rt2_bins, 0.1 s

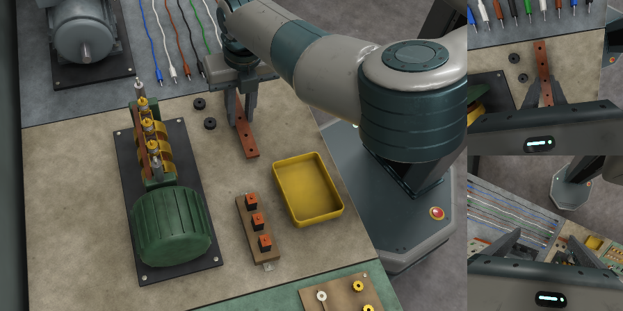R 323 -301 399, 0 0 -100, 0 100 0, 128. L 497 -82 25, 0 0 -100, -96 27 0, 25. Camera 809 380 763, -29 -45 -85, -85 52 2

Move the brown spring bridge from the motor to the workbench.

0 128 128 128 128 128 128 0 128 128 126 128 128 128 255
